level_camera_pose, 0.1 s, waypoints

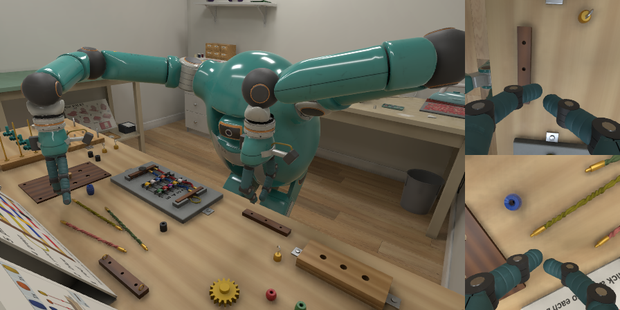R -395 383 614, 3 100 -6, 43 -7 -90, 46, tips 0 -9 145, 12 102 130, -12 8 147. L 67 340 540, 4 100 6, -61 7 -79, 48, tips 0 9 145, 12 -9 146, -12 -103 128. Base. Camera 434, 2 42 91, 100 -4 0
R401596403503600494543493410046t500500500i500500500m500500500 L517585385504600506439507421048t500500500i500500500m500500500 B500500500

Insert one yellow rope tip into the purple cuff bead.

R407604406503600494543493410047t500501501i500502498
